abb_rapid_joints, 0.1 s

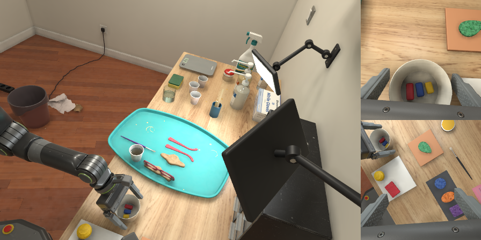R joints 52 -16 71 9 -113 144, 598 44 258, 3 26 -96, 90 -43 -9, 110. L joints 4 8 93 9 -59 -1, 541 279 30, 59 -2 -80, -4 -100 0, 102. Torso joints 793. Camera 697 -33 814, -12 70 -70, 94 30 14
T_ROB_R: MoveAbsJ [52.0,-15.8,70.5,9.2,-112.5,143.7], vmax, fine, tool0;
T_ROB_R: g_MoveTo 110.0;
T_ROB_L: MoveAbsJ [3.5,8.4,92.6,9.1,-59.3,-1.0], vmax, fine, tool0;
T_ROB_L: g_MoveTo 102.0;
Set_torso [793.2];

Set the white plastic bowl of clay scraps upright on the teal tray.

T_ROB_L: MoveAbsJ [3.7,8.4,92.5,9.1,-59.5,-1.0], vmax, fine, tool0;
T_ROB_L: g_MoveTo 98.0;
